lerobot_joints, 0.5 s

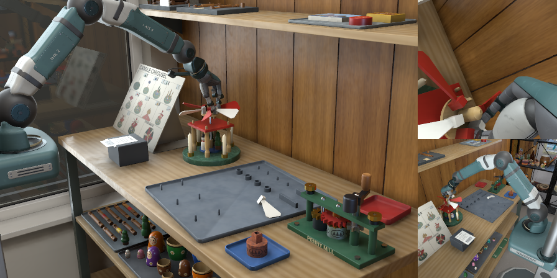R joints -4 36 87 18 -22, 727 50 189, 10 -22 -97, 93 37 1, 7, tips 15 31 124, 15 61 125, 6 45 63. Torso joints 637. Base. Camera -173 -1428 637, 48 82 -31, 86 -51 -3
{"j1.pos": -4.2, "j2.pos": 35.9, "j3.pos": 86.7, "j4.pos": 17.5, "j5.pos": -22.2, "grip.pos": 7, "thumb_x.pos": 15.0, "thumb_y.pos": 31.2, "thumb_z.pos": 123.8, "index_x.pos": 15.5, "index_y.pos": 60.7, "index_z.pos": 125.3, "middle_x.pos": 6.5, "middle_y.pos": 45.0, "middle_z.pos": 62.7, "t1.pos": 636.9, "forward.pos": 0.0, "left.pos": 0.0, "turn_left.pos": 0.0}

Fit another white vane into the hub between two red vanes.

{"j1.pos": -4.2, "j2.pos": 35.1, "j3.pos": 86.3, "j4.pos": 18.7, "j5.pos": -22.2, "grip.pos": 10, "thumb_x.pos": 15.4, "thumb_y.pos": 30.0, "thumb_z.pos": 124.0, "index_x.pos": 15.5, "index_y.pos": 62.7, "index_z.pos": 125.3, "middle_x.pos": 6.5, "middle_y.pos": 45.0, "middle_z.pos": 62.6, "t1.pos": 637.0, "forward.pos": 0.0, "left.pos": 0.0, "turn_left.pos": 0.0}
